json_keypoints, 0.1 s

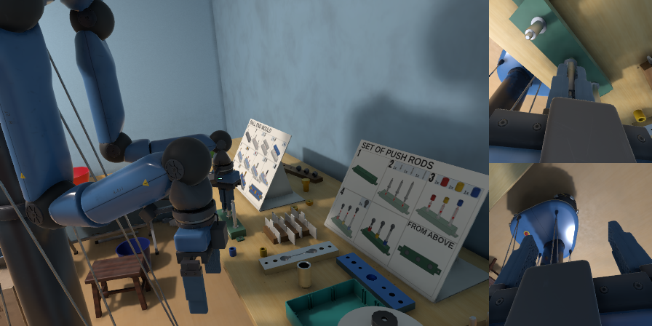R 341 -340 197, 0 0 -100, -22 -98 0, 94. L 386 235 77, 0 0 -100, 82 -57 0, 11. Base. Camera 402 -856 573, 5 95 -31, 99 -8 -10
{"right": {"points": [341.0, -339.8, 316.7, 353.0, -284.5, 196.5, 328.3, -395.8, 196.9]}, "left": {"points": [386.8, 235.8, 196.9, 399.1, 226.5, 76.9, 373.9, 244.1, 76.9]}, "base": [0.0, 0.0, 0.000]}

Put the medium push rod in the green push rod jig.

{"right": {"points": [341.1, -339.7, 316.7, 353.1, -284.4, 196.5, 328.4, -395.7, 196.9]}, "left": {"points": [386.8, 235.4, 188.6, 394.9, 229.4, 68.6, 378.2, 241.1, 68.6]}, "base": [0.0, -0.1, 0.000]}
